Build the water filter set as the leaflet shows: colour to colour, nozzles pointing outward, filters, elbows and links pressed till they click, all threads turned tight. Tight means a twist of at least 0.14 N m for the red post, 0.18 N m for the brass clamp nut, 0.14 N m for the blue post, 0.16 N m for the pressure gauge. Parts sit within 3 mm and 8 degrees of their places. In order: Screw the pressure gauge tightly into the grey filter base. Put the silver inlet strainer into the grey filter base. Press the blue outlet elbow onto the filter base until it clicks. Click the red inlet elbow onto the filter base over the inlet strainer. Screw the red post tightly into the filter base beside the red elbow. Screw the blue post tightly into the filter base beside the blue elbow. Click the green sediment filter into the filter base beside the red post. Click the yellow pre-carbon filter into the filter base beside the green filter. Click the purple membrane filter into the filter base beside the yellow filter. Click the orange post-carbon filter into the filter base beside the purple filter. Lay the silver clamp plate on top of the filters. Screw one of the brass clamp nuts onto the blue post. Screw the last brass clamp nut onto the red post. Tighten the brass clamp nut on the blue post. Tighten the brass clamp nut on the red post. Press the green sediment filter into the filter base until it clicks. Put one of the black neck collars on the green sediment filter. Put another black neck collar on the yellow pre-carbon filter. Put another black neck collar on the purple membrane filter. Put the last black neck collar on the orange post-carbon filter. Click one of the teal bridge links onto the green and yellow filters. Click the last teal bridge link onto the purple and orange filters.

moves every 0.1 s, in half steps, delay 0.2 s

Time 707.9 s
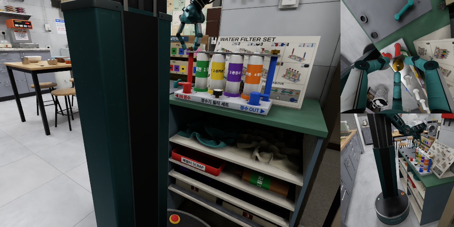C521 R523502466500600500600500503038t500473652i524514652m477513653e526443401

Rt500504500i496498500m505497500
Rt500504500i496498500m505497500
Rt500504500i499499500m501500499
Rt500504500i501500500m500500499
R498500501500504500500t500504500
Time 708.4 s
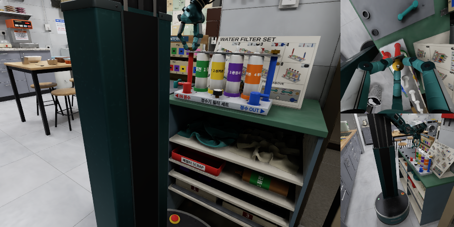C521 R523502466500600500600500507026t500479652i520511653m483510653e527441403

R498500501500520500500t500500499i498499499m502499499
R500500500500540500500t500507496i487493494m514492493
R500500500500550500500t500512494i481489491m520489490
R500498500500552500500t500513494i482489490m520489489
R500498500500552500500t500515493i479488488m522488487
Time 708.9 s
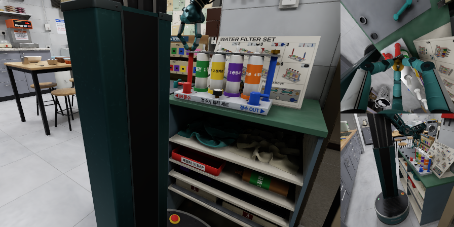C521 R523502466500600500599500488022t500482651i518511652m484509652e526444400

R500498500500548500500t500518490i475485484m524486484
R500498500501530502500t500521489i471483481m526485482
Rt500523486i468482477m529483478
R503498501500504500500t500525485i465480474m532482475
hold
